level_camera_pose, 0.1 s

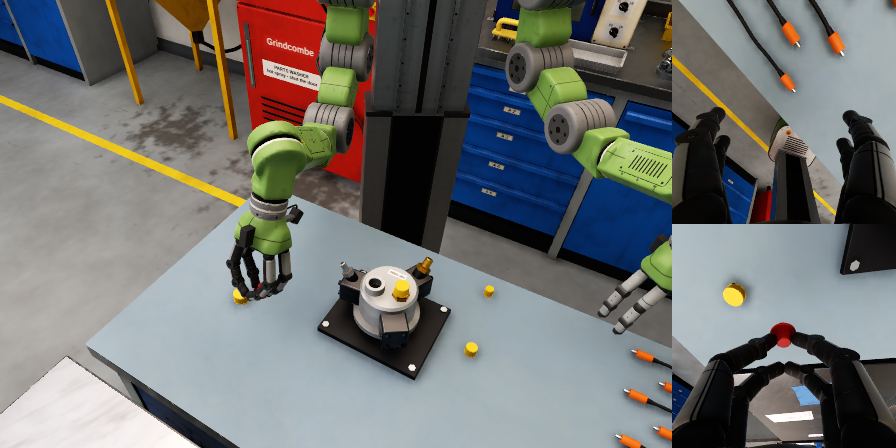R -136 669 546, -20 94 -29, 81 -1 -58, 14, tips 18 -14 147, 18 16 147, -18 6 144, -18 -7 143. L 548 696 529, 0 100 0, -94 0 -33, 126, tips 18 74 147, 18 -74 147, -18 -74 147, -18 74 147. Base. Camera 1684, 0 69 73, 100 -1 0
R466667387480594471581499442014t500500500i500500500m500500500r500500500 L637674382500600500406500467126t500500500i500500500m500500500r500500500 B500500500

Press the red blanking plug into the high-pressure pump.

R480661386483594470584498446000t500509496i500484494m500494498r500506497
